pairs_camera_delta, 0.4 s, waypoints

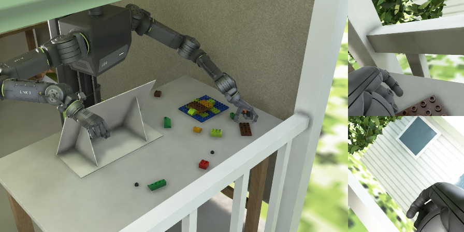R -235 76 1356, 29 88 36, 81 -2 -59, 15, tips 14 20 91, 14 59 91, 5 37 62, -8 34 55, -17 33 50. L 321 35 1859, 0 98 19, -100 0 0, 35, tips 13 -7 93, 13 -72 94, 5 -36 62, -8 -34 55, -18 -33 50. Base. Camera 1077, 0 -84 -55

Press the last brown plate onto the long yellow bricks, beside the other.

R: position x=+0 y=+0 z=+0 rotation rx=-0.1 ry=+0.0 rz=+0.0 grip=+1 thumb thumb_x=+0 thumb_y=+0 thumb_z=+0 index index_x=+0 index_y=+0 index_z=+0 middle middle_x=+0 middle_y=+0 middle_z=-1 ring ring_x=+0 ring_y=+0 ring_z=-1 little little_x=+0 little_y=+0 little_z=+0 | L: position x=+1 y=+3 z=+16 rotation rx=+0.1 ry=+0.4 rz=+0.2 grip=+1 thumb thumb_x=+0 thumb_y=+0 thumb_z=+0 index index_x=+0 index_y=-1 index_z=+0 middle middle_x=+0 middle_y=+0 middle_z=+0 ring ring_x=+1 ring_y=+0 ring_z=+0 little little_x=+0 little_y=+0 little_z=+0 | base forward=+0 left=+0 turn_left=+0.0
